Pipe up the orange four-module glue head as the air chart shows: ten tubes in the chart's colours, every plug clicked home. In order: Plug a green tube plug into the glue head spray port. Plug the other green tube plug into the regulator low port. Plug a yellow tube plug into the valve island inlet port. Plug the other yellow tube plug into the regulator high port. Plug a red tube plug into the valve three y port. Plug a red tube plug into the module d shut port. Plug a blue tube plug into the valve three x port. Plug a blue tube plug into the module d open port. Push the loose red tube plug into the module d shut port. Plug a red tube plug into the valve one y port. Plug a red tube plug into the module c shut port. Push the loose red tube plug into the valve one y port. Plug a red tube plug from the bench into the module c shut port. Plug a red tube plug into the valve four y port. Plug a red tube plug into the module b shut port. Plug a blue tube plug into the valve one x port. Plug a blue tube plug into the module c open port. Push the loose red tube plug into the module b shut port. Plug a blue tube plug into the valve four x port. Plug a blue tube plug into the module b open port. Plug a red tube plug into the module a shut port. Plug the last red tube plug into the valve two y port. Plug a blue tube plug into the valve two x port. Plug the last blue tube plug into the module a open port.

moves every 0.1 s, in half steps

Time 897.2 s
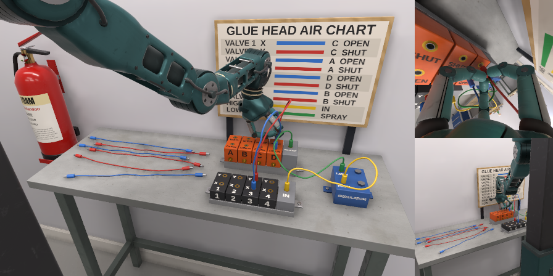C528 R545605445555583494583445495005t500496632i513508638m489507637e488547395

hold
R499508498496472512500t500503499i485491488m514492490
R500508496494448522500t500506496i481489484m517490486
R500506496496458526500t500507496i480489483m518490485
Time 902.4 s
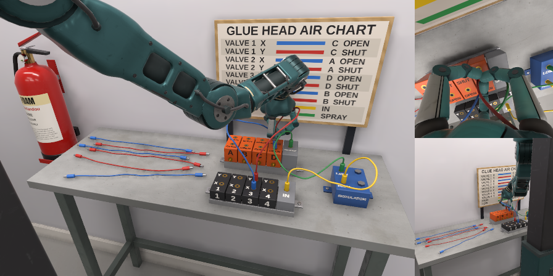C528 R548605444515599508544500410000t500488634i500500632m489506631e497550383

Rt500506496i491495493m508495497
Rt500507496
Ri490494492m509495496
R490532506t500505497i493496495m507496498
R496508502t500494502i508504503m497502504
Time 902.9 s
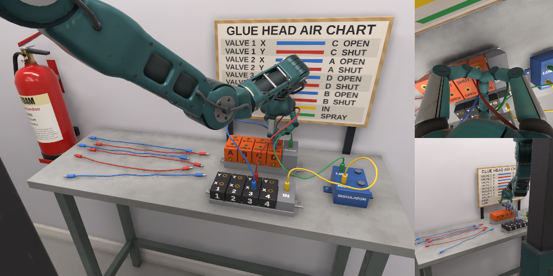C528 R548605444514599507544500410000t500488634i500500633m489506632e497550383

R500486500t500482506i524514508m485509509
R498464501t500480506i530517508m480511509
R494448500t500479505i525515506m481511507
R490442498t500490502m485509503
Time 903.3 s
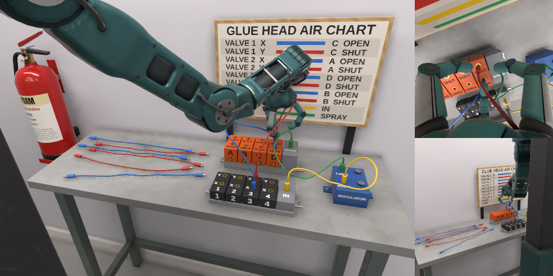C528 R548599445515599508544501410045t500469640i525514641m473516641e496551382

R492444497m489506501
R497446499m495503500
R502448499m502499500
R502448499m505497499
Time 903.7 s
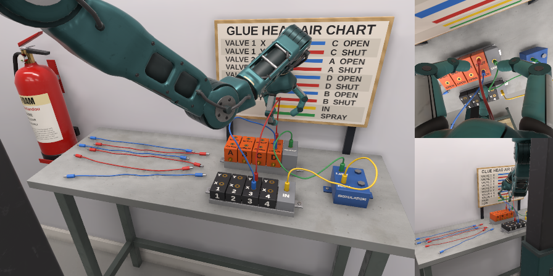C528 R547586444515598508544501410058t500464641i531518641m464521642e497550383

R499458498m505497499
R496478500
Rm502499500
hold
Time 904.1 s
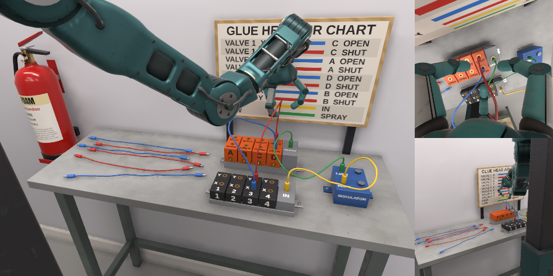C528 R547582444515598508544501410055t500464641i531518641m468518641e498548384

hold
hold
hold
hold
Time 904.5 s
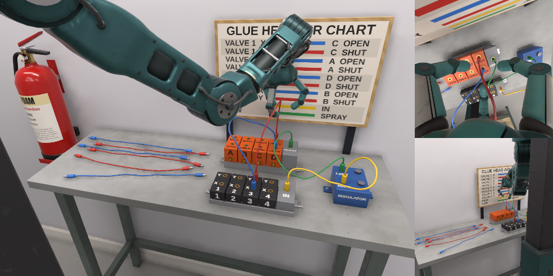C528 R547582444515598508544501410055t500464641i531518641m469518641e498548384

hold
R500506500500502500500t500501500i500500499m500500499
R499528503503514501500t500506495i495497495m505497495
R497554508503526503500t500512495i490494495m510494495
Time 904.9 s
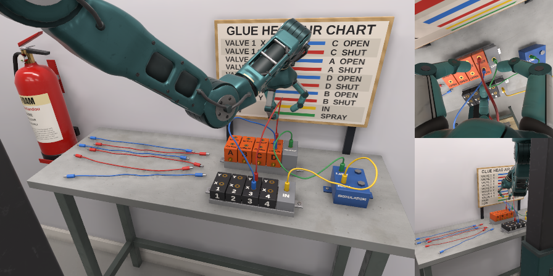C528 R547586444515599508538502408049t500467639i529516639m471517639e497549383

R495568509506532504500t500511496i490494496m510494496
R495568509505530502500t500507499
R498554505504520500500m504498500
R499538503502508499500t500502500i498499500m502499500
